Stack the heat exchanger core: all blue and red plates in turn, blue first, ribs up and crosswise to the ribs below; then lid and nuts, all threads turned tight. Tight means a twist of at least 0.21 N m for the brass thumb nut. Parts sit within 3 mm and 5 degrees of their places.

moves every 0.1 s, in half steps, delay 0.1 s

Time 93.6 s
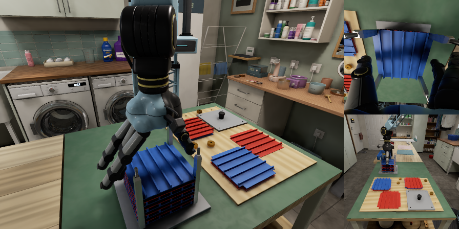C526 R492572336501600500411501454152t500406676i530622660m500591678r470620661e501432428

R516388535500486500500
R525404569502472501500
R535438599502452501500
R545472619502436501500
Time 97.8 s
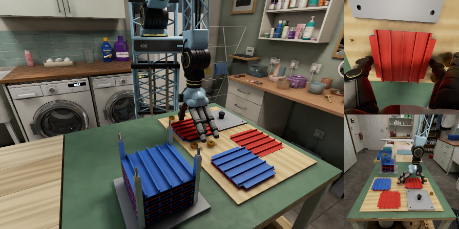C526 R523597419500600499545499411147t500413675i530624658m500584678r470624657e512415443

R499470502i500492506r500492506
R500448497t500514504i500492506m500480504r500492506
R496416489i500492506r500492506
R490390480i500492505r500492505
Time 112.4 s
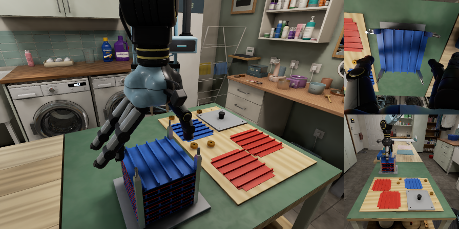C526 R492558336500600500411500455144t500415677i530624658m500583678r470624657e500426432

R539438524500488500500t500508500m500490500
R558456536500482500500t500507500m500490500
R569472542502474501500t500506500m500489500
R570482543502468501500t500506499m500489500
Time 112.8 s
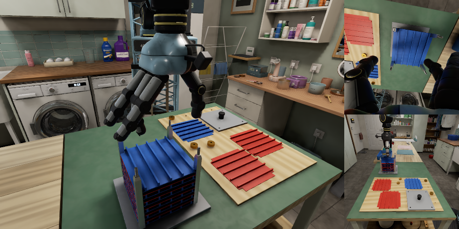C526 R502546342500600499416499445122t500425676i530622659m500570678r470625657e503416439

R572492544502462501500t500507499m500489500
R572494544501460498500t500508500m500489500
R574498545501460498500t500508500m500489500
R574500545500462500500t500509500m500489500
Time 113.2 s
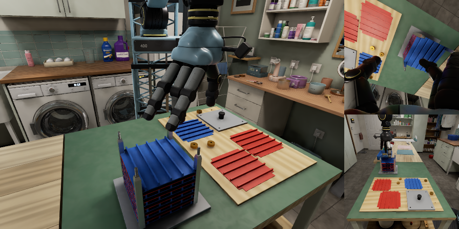C526 R517544352500600499435499424100t500433676i530622659m500557678r470625657e508409446

R574500545500460500500t500509500m500488495
R574498545500460500500t500509500m500488490
R571502546502460501500t500509500m500489486
R574504545500460500500t500509500m500490487
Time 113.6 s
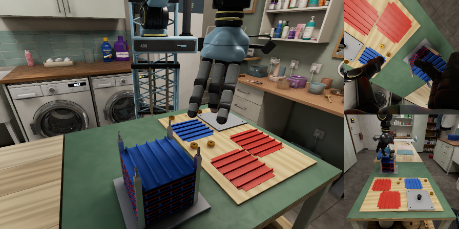C526 R534544362500600499461499408075t500442676i530622659m500540671r470625657e512405451

R574506545500460500500t500509498m500491492
R572508544500462500500t500510493m500490497
R571514546501462498500t500511487m500497499
R570518543501460498500t500511484m500496500
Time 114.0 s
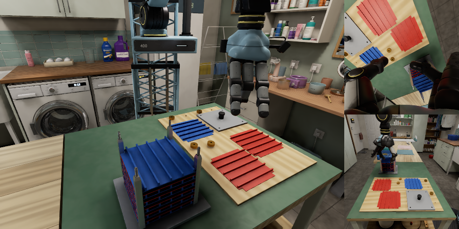C526 R548545370500600498487498401054t500452674i530622659m500530660r470625657e517403455

R570522543500460500500t500510488
R568528543500460500500t500509494
R566536542500462500500t500507499
R563540540500464500500t500504502
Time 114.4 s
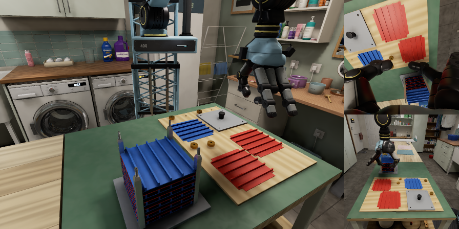C526 R565551381500600499521499402035t500468657i530622659m500526660r470625657e522405457

R558548536500468500500t500495503i500502498m500496498r500498501e534524495
R555556534501474498500t500503500i500503497m500499500r500500499e536530492
R547564528500482497500t500503499r500501499
R539570524498488499500i500504496
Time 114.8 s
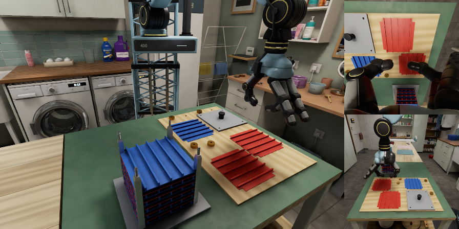C526 R577563388500600499542499409032t500469659i530622660m500524660r470623657e529410455

R530576520m500501500
R525578516
R516580512i500504496
R510576507
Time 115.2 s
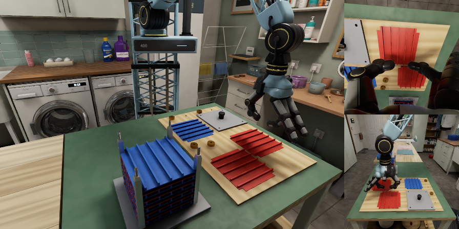C526 R584580392500600499546499411031t500472658i530622659m500525660r470625656e537420452

R505560504
R502542501
R500522500
hold
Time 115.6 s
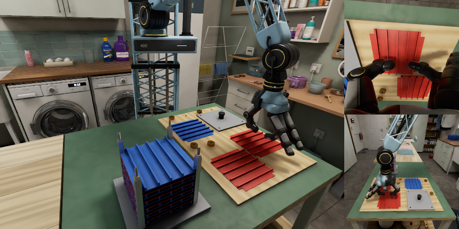C526 R585591393500600498546499411030t500472658i530622659m500526660r470625656e541429448

hold
hold
R499500502
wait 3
R500516500
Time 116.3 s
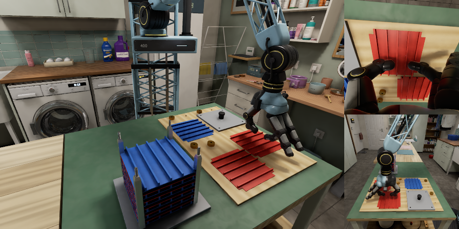C526 R585592393501600498546498411030t500472658i530622659m500526660r470625656e541430448

R500532500
R500536500
R500528500
R500516500
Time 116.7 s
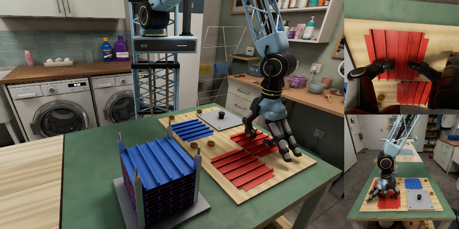C526 R585598393500600498546498411030t500472658i530622659m500526660r470625656e543434447

hold
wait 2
Rt500503500i500503497m500497500
R499504502t500505500m500495500
Rm500495500
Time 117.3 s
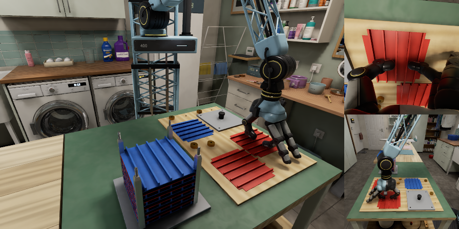C526 R585599393501600498546498411029t500473658i530622660m500525660r470625656e543435446

R499500502i500503497m500499500
Rt500499500m500498499r500499501
Rt500501499i500501499m500494498r500495504
Ri500499501r500493506
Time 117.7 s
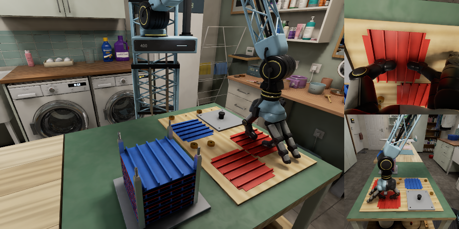C526 R585599393501600498546498411025t500475658i530621661m500523660r470625657e543435446

Rt500503499i500497502r500492506
Ri500497503m500494498r500492506
R500498500t500504498i500496503r500492506
R500494500t500505498i500492506m500492497r500492505
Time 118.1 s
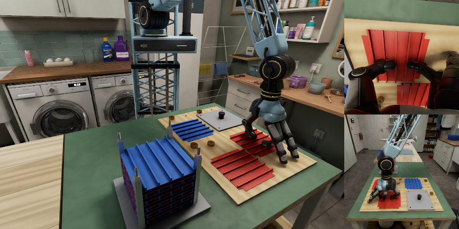C526 R585599393501600498546498411024t500475658i530617664m500522660r470615664e543435446

R500490500i500492506r500492505
R498482499t500506497i500492505r500492505
R498474499r500492504
R498462499i500496502r500492504
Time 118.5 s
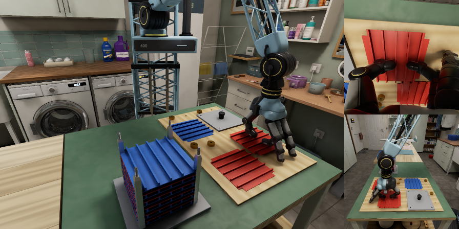C526 R585596393501600498546498411024t500475658i530607670m500522660r470605671e543434447

R498450499i500494503r500493504
R492422494
R483398490i500494503r500495503
R468384479i500495503
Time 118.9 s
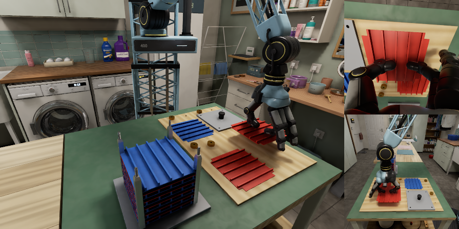C526 R584586393501600498546498411024t500475658i530602673m500522660r470598675e539425450

R453386470
R436398459504500501500
R423412449
R412428441
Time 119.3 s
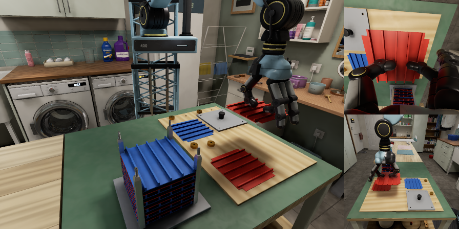C526 R573559385501600499546498411024t500475658i530597676m500522660r470595676e527410454

R404442435
R398458433
R395470431
R393480429
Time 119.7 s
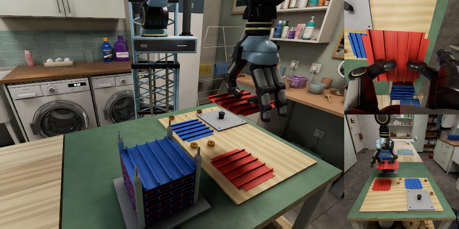C526 R552548371501600499546499411024t500475658i530597676m500522660r470595676e513405452

R391488428
R391496428
R391500428502500501500
R393500429
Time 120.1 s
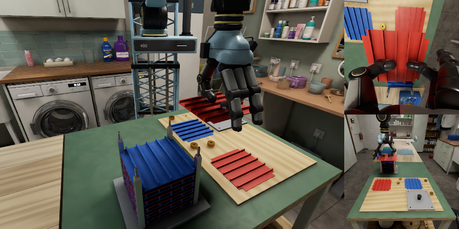C526 R528546356501600500546500411024t500475658i530597676m500522660r470595676e500407445

R393500429
R392504431
R396506432
R410512440
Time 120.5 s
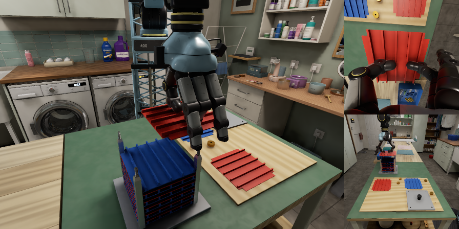C526 R507546342500600500546500411024t500475658i530597676m500522660r470595676e489414437

R428518453
R454522471
R478524486
R492516497
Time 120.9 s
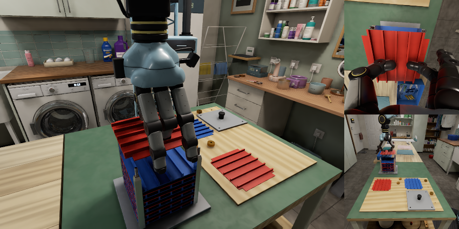C526 R491550331500600501546500411024t500475658i530597676m500522660r470595676e481423431

R498506499
hold
hold
hold
R511508506
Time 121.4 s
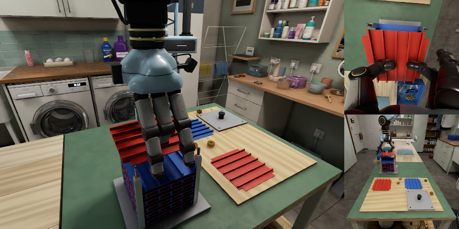C526 R490552331500600500546500411024t500475658i530597676m500522660r470595676e480424430

R521520508500502500500
R520532507
R508538503
R499544502
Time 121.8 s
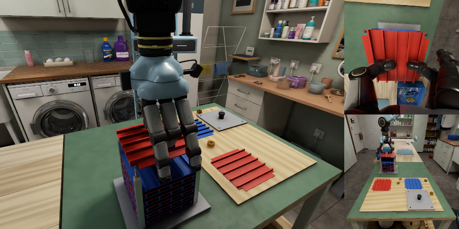C526 R494556332500600500545500411024t500475658i530597676m500522660r470595676e482425430

R499546502
R500542500
R500534500
R500518500
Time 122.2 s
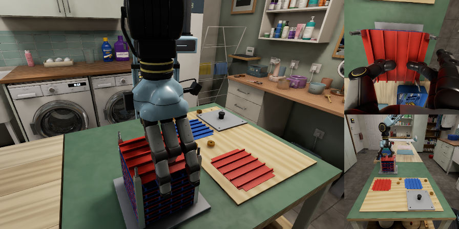C526 R494566332500600500545500411024t500475658i530597676m500522660r470595676e482431427

R500506500
hold
hold
Rt500503499m500496499
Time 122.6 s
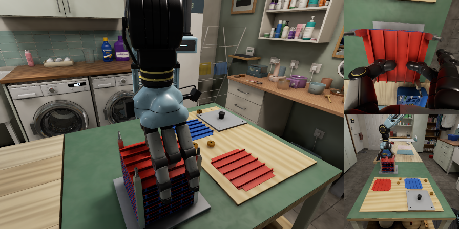C526 R494568332500600500545500411024t500475658i530597676m500522660r470595676e482432426

Rt500500499m500499500
R499498502t500499500m500501500
R499492502
R500476500t500498500m500502500
R502456501t500497500i500507496m500503500r500507497
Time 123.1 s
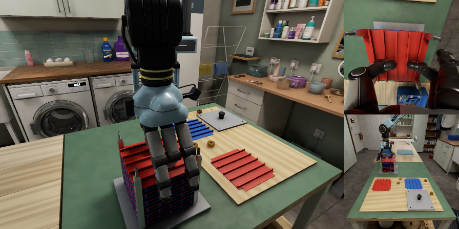C526 R494567333500600500545500411025t500474658i530597676m500522660r470595676e482432426

R506428515t500498500i500515491m500503500r500517491
R512410534i500516490r500520488
R524422568i500516489r500519487
R537452600i500514489r500513490
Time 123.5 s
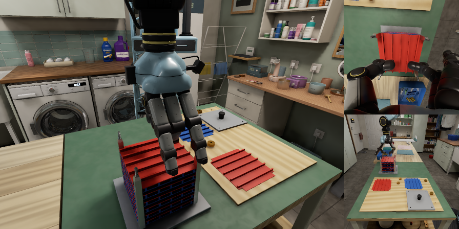C526 R495552338500600499545499411030t500472658i530611667m500525660r470612667e483421432

R544478618i500510492r500509493
R544492621500500500500i500506495r500505496
R544502621r500503497
R544510621i500502499
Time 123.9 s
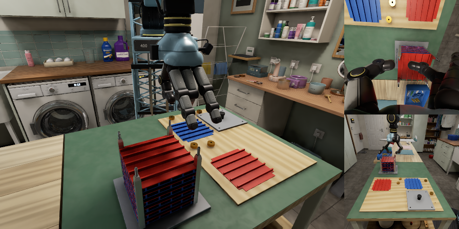C526 R505547363500600498545498411031t500472658i530623658m500526660r470624658e487403447

R543518620r500501499
R541526618r500504496
R542538614
R541550608r500504496
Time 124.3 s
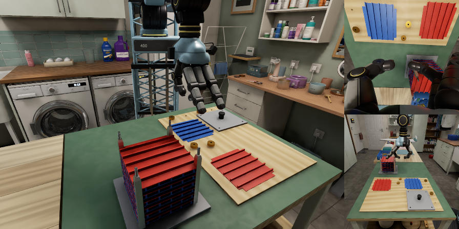C526 R514552388500600498545498411031t500472658i530623658m500526660r470622659e492393458

R537566600500500500500i500502498r500503498
R531582588
R526598572
R520606553
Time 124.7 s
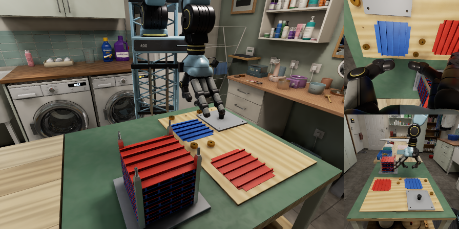C526 R521565407500600498545498411031t500472658i530623659m500526660r470623658e501394459

R510598533
R504582518
R501560508
R500540503
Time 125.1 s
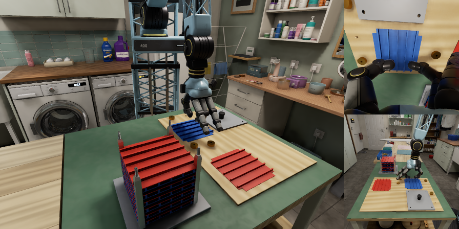C526 R524588416500600499545499411031t500472658i530623659m500526660r470624657e510407449

R500520500
R500506500
R500500500
hold
hold
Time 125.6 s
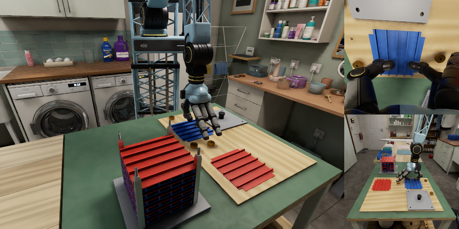C526 R524592416501600498545498411031t500472658i530623659m500526660r470625657e511411445

R500516500
R500532500
R500536500
R500528500
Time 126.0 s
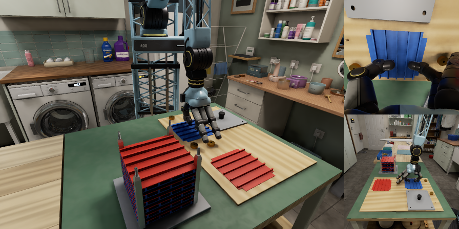C526 R524597416500600499545499411031t500472658i530623659m500526660r470625657e512414443

R499516502
R500504500
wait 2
R500502500t500503500i500502498m500496499
Rt500505500m500495499
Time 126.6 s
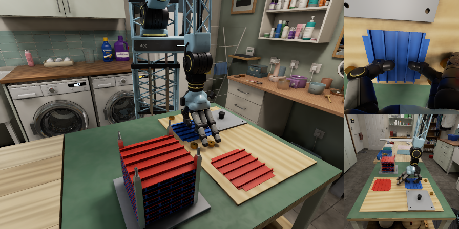C526 R524599416500600499545499411030t500472658i530623659m500526660r470625657e513418441

Rm500495500
Rm500501500
Rt500499499m500498499
Rt500501499i500500499m500495498r500496504
Ri500498502r500493506
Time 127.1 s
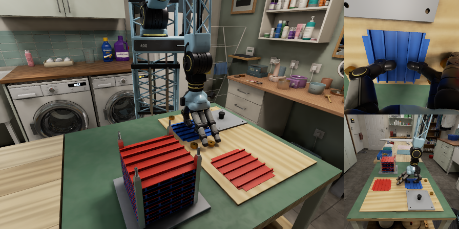C526 R524599416500600498545498411025t500475658i530622660m500523660r470625657e513418441

Rt500502499i500497503r500493506
R500498500t500503499i500498502m500494498r500494505
Ri500496503r500492506
R500494500t500504498i500495504m500493497r500492506
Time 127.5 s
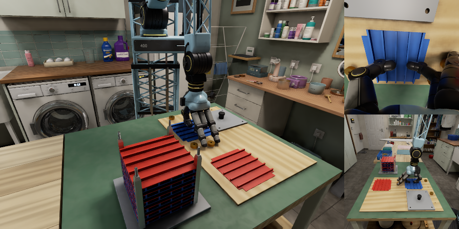C526 R525599416501600498545498411024t500474658i530618663m500522660r470618663e513418441

R500490500t500505498i500495504m500492497r500493505
R500482500i500496502r500494504
R500474500
R500462500i500497502r500495503
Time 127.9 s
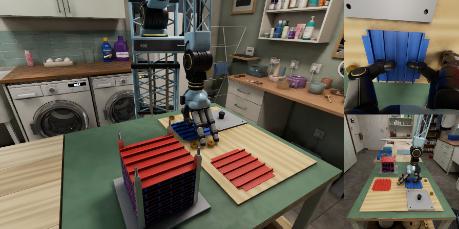C526 R525597416501600498545498411024t500474658i530611668m500522660r470609669e513416442

R499444502i500492505r500496502
R498412499
R496386495500504500500i500496502r500496502
R492372481502522501500i500498501r500495502
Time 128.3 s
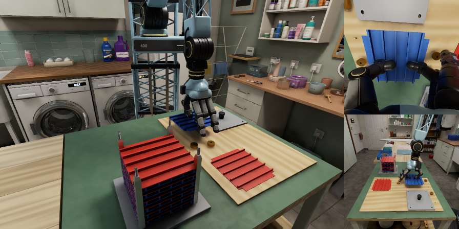C526 R525585415501600498545498411024t500474658i530603673m500521660r470603672e509405450

R482374464503542500500i500498501r500495502
R471388438503562500500i500497501r500496502
R461406416502578501500r500496502
R454432398502584501500i500497501
